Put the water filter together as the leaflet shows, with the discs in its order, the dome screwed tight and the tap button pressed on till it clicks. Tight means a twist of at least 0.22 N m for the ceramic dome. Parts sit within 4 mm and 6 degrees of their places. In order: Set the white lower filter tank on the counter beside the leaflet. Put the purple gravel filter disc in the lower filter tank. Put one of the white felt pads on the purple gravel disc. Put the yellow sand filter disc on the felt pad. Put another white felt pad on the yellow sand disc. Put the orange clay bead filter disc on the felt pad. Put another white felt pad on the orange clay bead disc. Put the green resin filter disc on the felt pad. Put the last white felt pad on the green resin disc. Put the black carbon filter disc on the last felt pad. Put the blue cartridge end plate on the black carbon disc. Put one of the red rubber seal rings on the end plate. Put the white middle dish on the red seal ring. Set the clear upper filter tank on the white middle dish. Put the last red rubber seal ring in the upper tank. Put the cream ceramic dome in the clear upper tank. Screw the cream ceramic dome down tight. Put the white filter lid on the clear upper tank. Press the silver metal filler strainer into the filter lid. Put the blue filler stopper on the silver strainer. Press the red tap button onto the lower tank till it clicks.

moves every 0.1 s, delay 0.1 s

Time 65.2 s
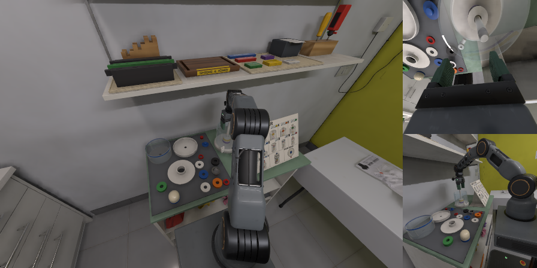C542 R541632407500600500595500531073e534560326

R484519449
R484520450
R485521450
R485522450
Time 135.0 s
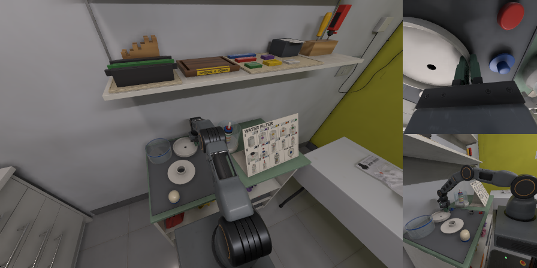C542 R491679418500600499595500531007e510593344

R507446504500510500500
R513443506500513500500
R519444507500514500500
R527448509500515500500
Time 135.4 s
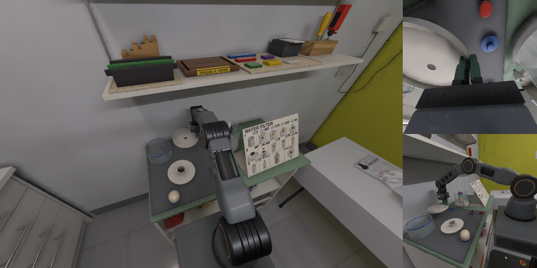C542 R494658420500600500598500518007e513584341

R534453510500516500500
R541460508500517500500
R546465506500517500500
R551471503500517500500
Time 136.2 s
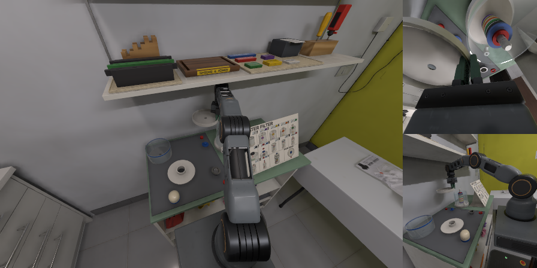C542 R530628423500600500596500471007e529576339

R556495483500514500500
R553497479500511500500
R548500478500509500500
R535503481500506500500
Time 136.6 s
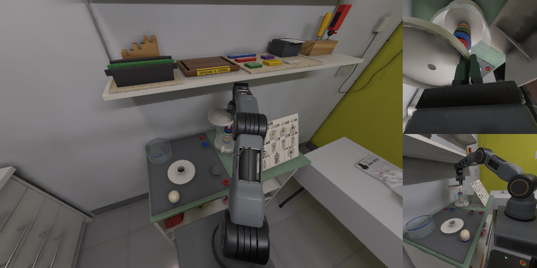C542 R553625416500600500588500452007e539569333

R521505487
R509504494
hold
hold
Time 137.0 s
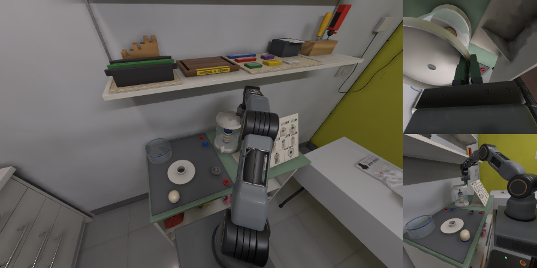C542 R564627410500600500585500448007e543566329

hold
hold
R499504500
R499507500500501501500
R500509499
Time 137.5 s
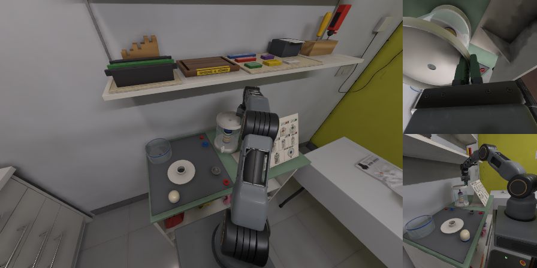C542 R564628410500600500585500448007e543566330

R500510500500500501500
R500514500
R500518500
R500521499
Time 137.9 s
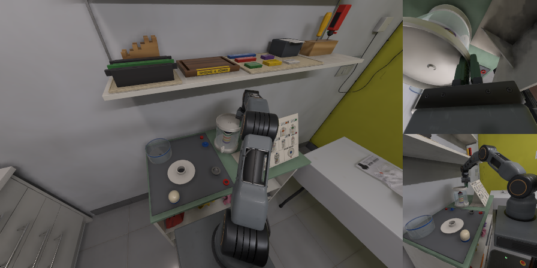C542 R564633410499600500585501447007e544567330

R500521500
R500514500
hold
R500500500
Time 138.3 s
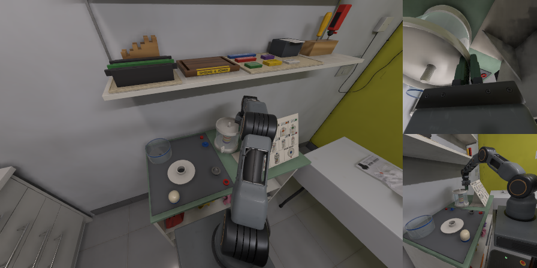C542 R564641410499600500585501447007e544569331

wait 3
R500500500500500500514
R500500500500500500509
hold
hold
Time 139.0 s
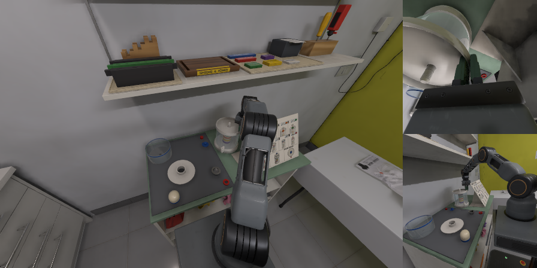C542 R564641410499600500585501447007e544569332

hold
hold
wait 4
R500486500500500500514
R499472500
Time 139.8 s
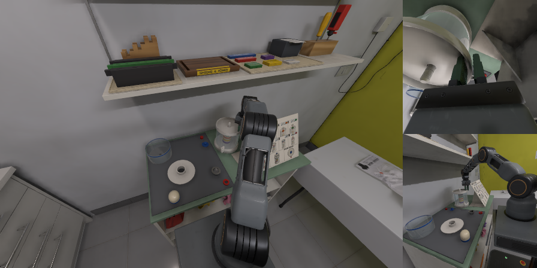C542 R564641410499600500585501447016e544569332

R495466498
R488472494501499500500
R474479489502498499500
R459486484504497499500
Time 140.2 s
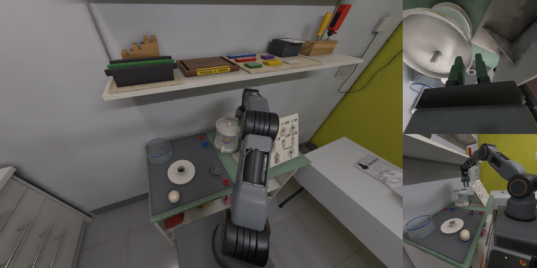C542 R561629409499600500585501448028e542564328

R449493482505496498500
R446499482505495498500
R445503483506494498500
R444505485507494498500
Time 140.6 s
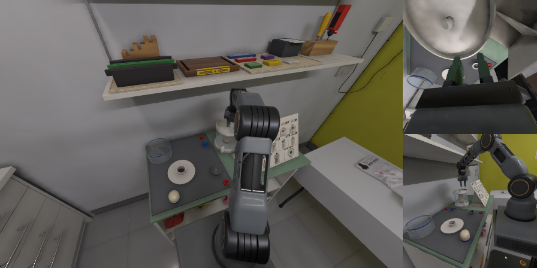C542 R542626403502600507588502453030e533554318

R444507487507494498500
R444509489507493498500
R444510490508493497500
R444510491509493497500
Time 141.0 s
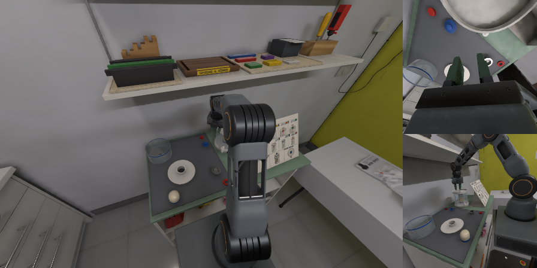C542 R519629397504598517592503461030e525549310

R444511492508493497500
R444512494508493498500
R444514495508493498500
R444515496508493498500
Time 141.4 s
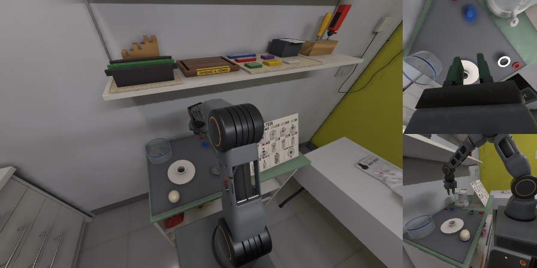C542 R496633394507595530596502471030e516548308

R444516498507493498500
R444517499507493498500
R445519501507494498500
R447522501506495498500
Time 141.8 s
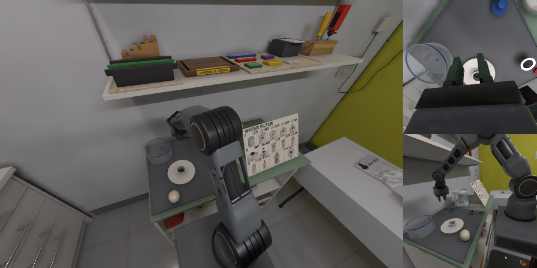C542 R472640393507591540598501481030e506552310

R451526503505495498500
R458529504505496499500
R473528503
R487523502501499500500
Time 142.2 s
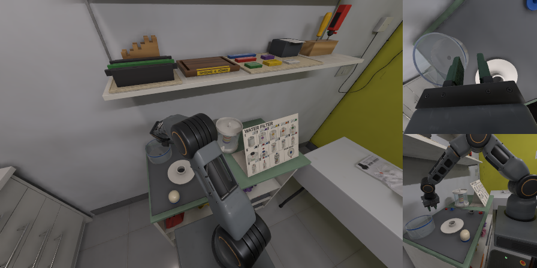C542 R452650394507587548599500487030e494561315

R497512501
R500504501
R501500500
hold
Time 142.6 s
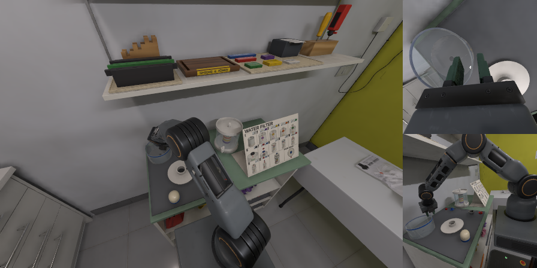C542 R448656395506587549599500488030e490565317

hold
hold
R501508501
R501516501
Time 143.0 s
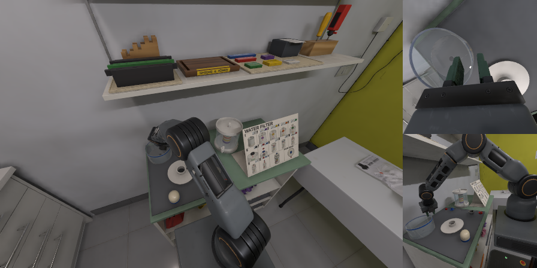C542 R448657395506587549599500488030e490565317

R501521501
R501521500
R501518500
R500514500
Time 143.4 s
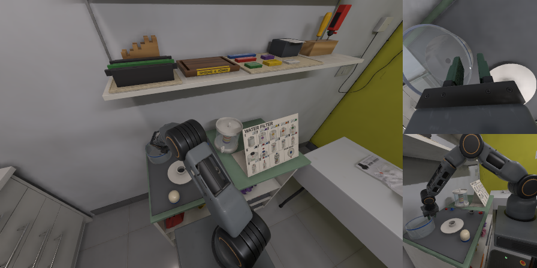C542 R449665395506587549599500488030e489569320

R500507500
hold
hold
R500500500
hold
hold
R500500500500500500470
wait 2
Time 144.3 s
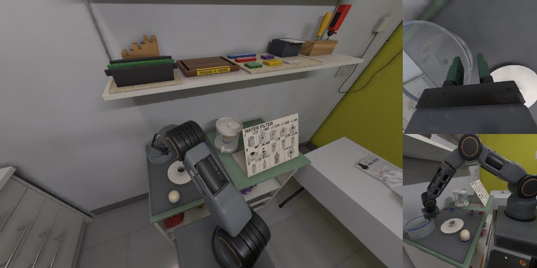C542 R449668395506587549599500488030e488571321

hold
hold
hold
hold
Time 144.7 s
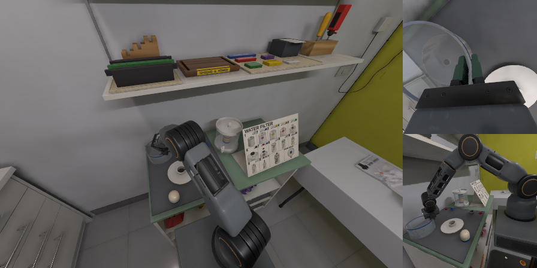C542 R449668395506587549599500488008e488571321

hold
hold
hold
R503487499
R507474497
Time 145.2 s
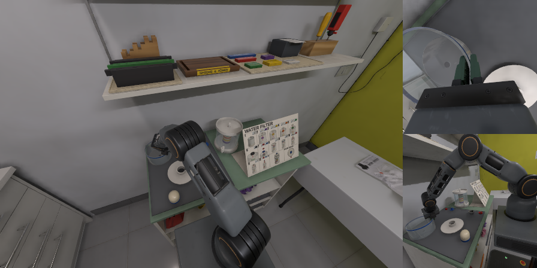C542 R449668395506587549599500488007e488571321

R518463494501502501500
R529460491500503501500
R538459490500504500500
R542461490500504500500
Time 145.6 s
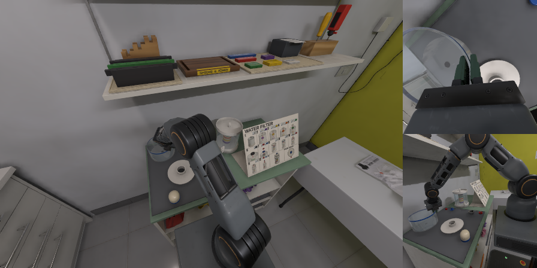C542 R458653392507587549599500486007e494561315

R544465491500504500500
R546467493500505500500
R548468495500505500500
R550469497500505501500
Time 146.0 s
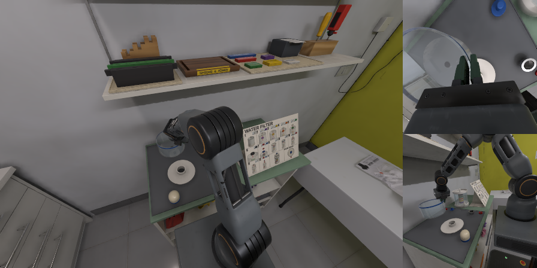C542 R476639388511587548598499480007e506550306

R551472499500506501500
R552474501500506500500
R552475504500506500500
R553476506500506500500
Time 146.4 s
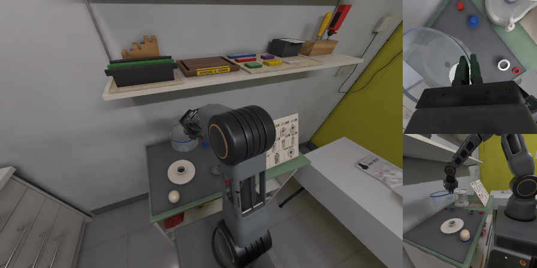C542 R497628388514587547596499473007e517543297

R554478509501506500500
R554480511501505500500
R553482513500505500500
R553484516500505500500
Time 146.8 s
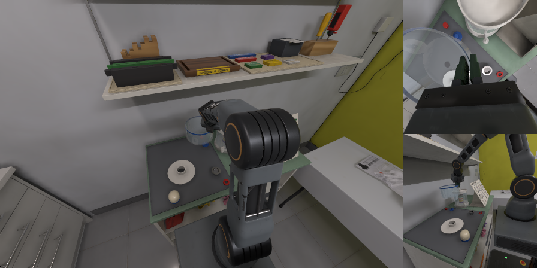C542 R519619391517587546594499466007e524541293

R553486519501505500500
R553488521501505500500
R552491524501505500500
R550494526500504500500
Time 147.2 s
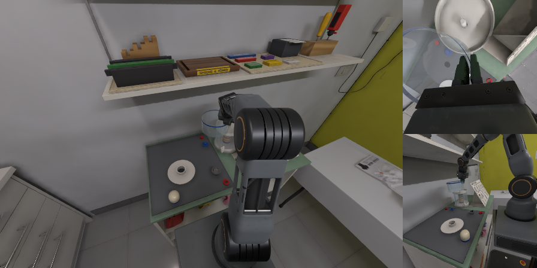C542 R541614399521587545591499459007e528542296

R546497528500503500500
R541500528501503500500
R530503522
R518505514
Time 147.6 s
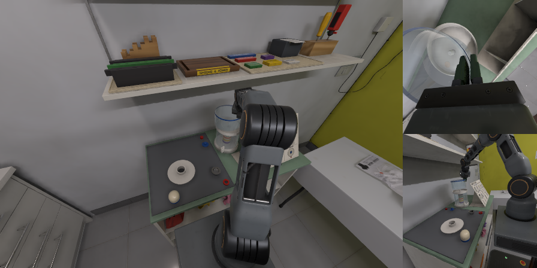C542 R560613410523587543589499455007e534547307

R507503507
hold
hold
R500499500500500501500
hold
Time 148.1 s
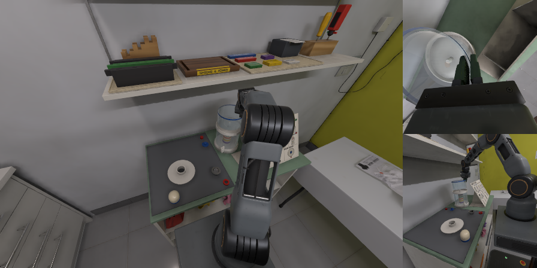C542 R563615413523587544589499455007e536549311

R500500500
hold
hold
R501501502501500501500
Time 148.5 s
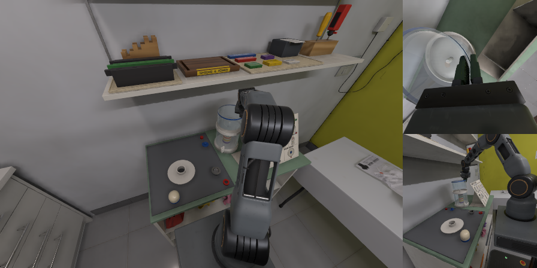C542 R563615413523587544589499455007e536549311

R502503504502500502500
R502505503
R500507501
R499511499
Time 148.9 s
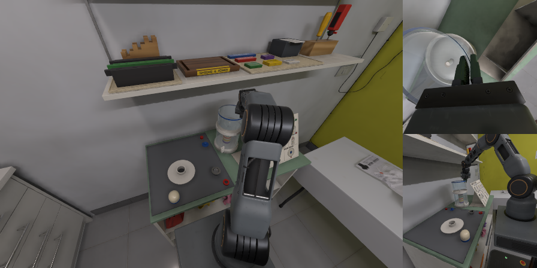C542 R564616414522587545589501455007e537550312

R499516500
R499519499
R499517499
R500510499
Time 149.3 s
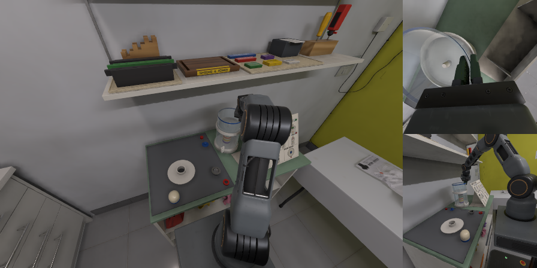C542 R564623414522586545589501454007e537551313

hold
hold
R499499499
R499500499500500500514
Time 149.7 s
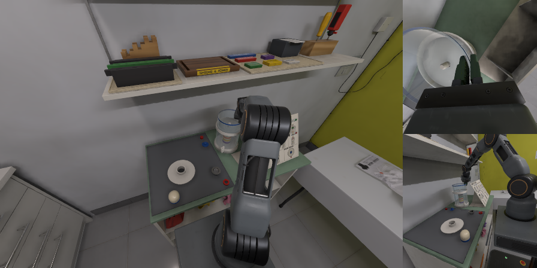C542 R564625414522586545589501455007e537552314

R499500499500499500510
hold
hold
hold
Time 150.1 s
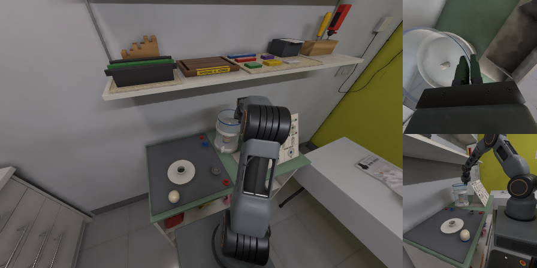C542 R564625414522586545589501455009e537551314

hold
hold
hold
R500488500500500500529
R500477499
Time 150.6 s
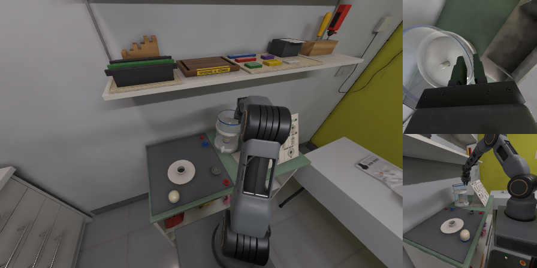C542 R564625414522586545589501455017e537551314

R501473494499499500500
R501476488499498500500
R500479477498494499500
R496483466496490499500
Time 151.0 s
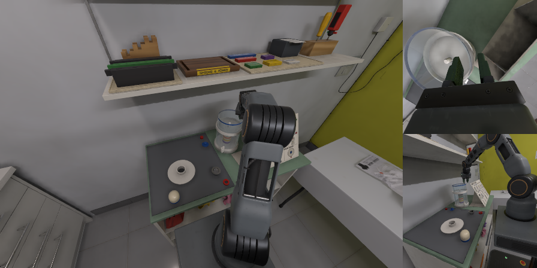C542 R564616411521587545590500456036e537549310

R491492457494486499500
R488503454493483498500
R485512456493481498500
R485516459492481498500
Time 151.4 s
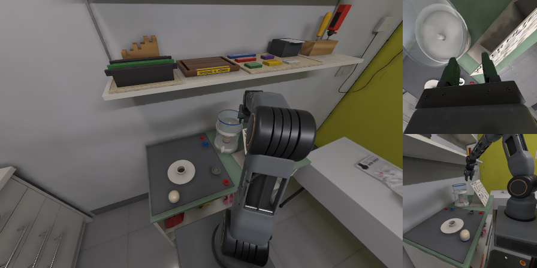C542 R560612395515589542597496474046e534542296

R485520463492481498500
R485522466492481498500
R485524469492481498500
R486524472492482498500
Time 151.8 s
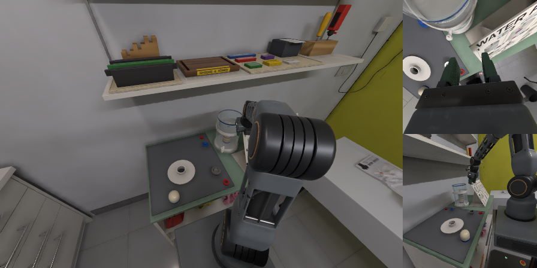C542 R554620380507593536600492502046e532540286

R486525473492482498500
R486525474493481498500
R486527475493481498500
R486528476493482498500
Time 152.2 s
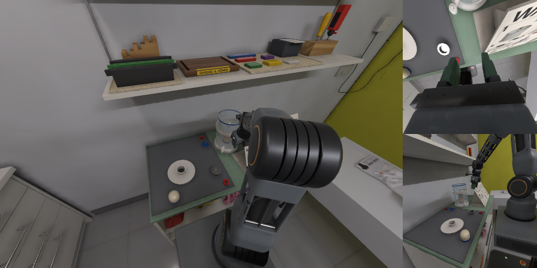C542 R548630368501596527595490530046e531539284

R486529477492482498500
R486531478492481498500
R487533479493481497500
R487535479493482498500
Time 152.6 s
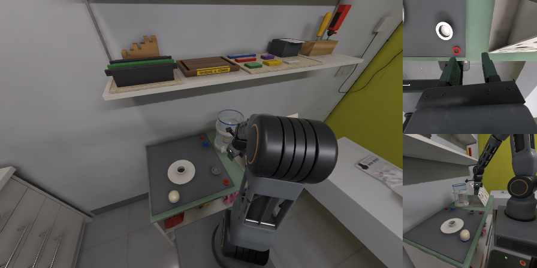C542 R542642359498599517583492555046e531540286

R485539480493482498500
R485543482493482498500
R487548485493482498500
R489549487494485498500
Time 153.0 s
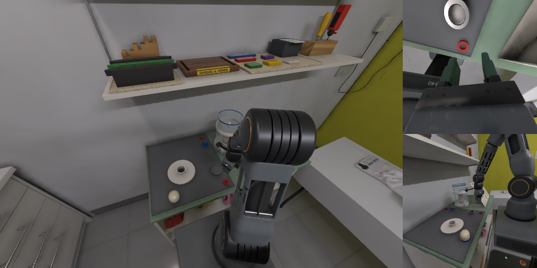C542 R536658350499600506566496575046e531542296

R493541492496490499500
R496528496498495500500
R499514499
hold
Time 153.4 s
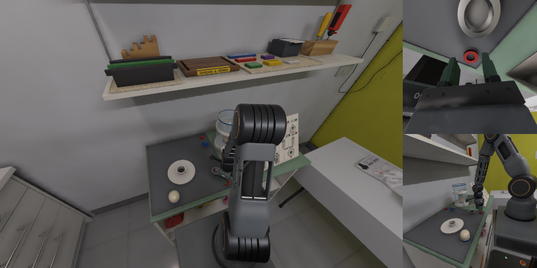C542 R533675347500600499553500585046e531549311

hold
hold
hold
R500508500
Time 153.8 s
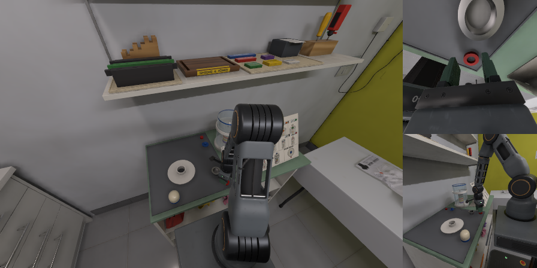C542 R533677347500600500553500585046e531550312

R500516500
R500518500
R500513500
R500507500
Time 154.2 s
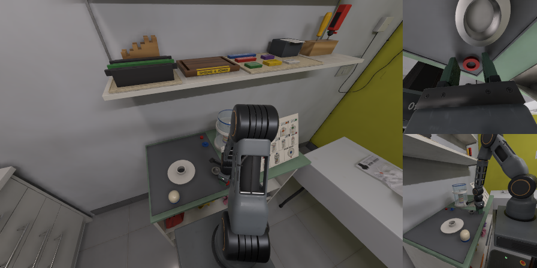C542 R533682347500600499553501585046e531553317

hold
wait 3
R500500500500500500479
hold
hold
